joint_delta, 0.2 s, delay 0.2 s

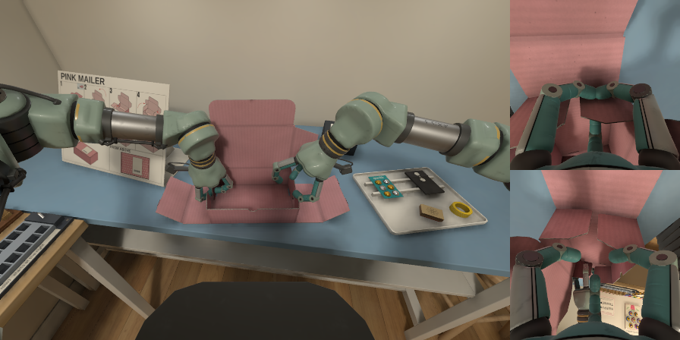R joints 92 43 -86 111 -104 76 71, 493 -86 84, 12 48 -87, -91 40 10, 45, tips 0 -31 133, 26 15 132, -26 15 132. L joints 104 28 -112 104 -117 81 83, 531 121 17, 21 0 -98, 85 49 19, 0, tips 0 8 131, 6 -2 131, -9 -4 133. Torso joints 213. Base. Head 0 41. Camera 109 -1 477, 75 0 -66, 0 -100 0

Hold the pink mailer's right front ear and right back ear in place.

R489461491386578552411502t500500499i503501502m500500500 L497499499498501499499500t500492495i491504493m512509490 B500500500
